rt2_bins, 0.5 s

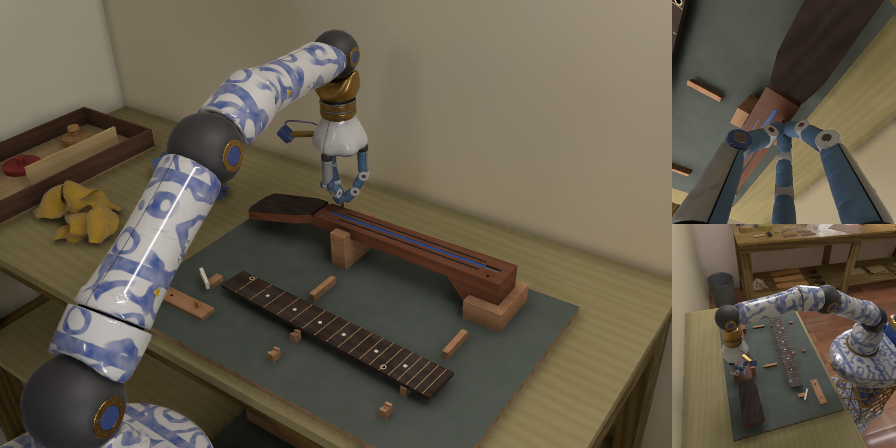R 663 78 117, 0 0 -100, 100 5 0, 0, tips 0 -7 147, 7 4 147, -6 4 147. Base. Camera -242 -632 777, 66 53 -53, 60 -80 -5

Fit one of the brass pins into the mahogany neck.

0 128 128 118 128 128 128 255 128 130 127 125 127 126 130 126 127 128 128 128
